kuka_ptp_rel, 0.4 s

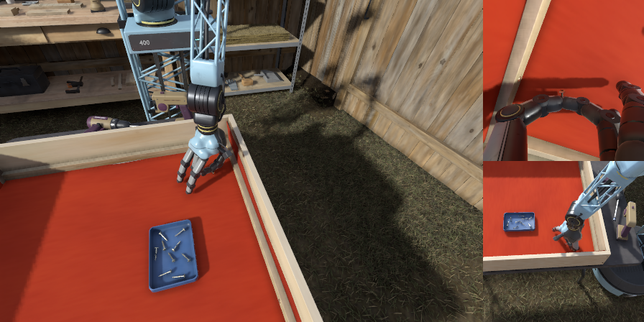R joints -25 53 -17 116 -136 -17 -143, 611 96 740, 1 -3 -100, 42 -91 3, 0, tips 0 -12 158, 30 102 173, 0 5 160, -30 101 173. Torso joints 538. Camera 1181 38 1337, -69 21 -70, 26 96 2

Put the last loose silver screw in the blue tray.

PTP_REL {A1 -0.37, A2 -0.58, A3 -0.48, A4 0.25, A5 -0.26, A6 -0.48, A7 0.26}
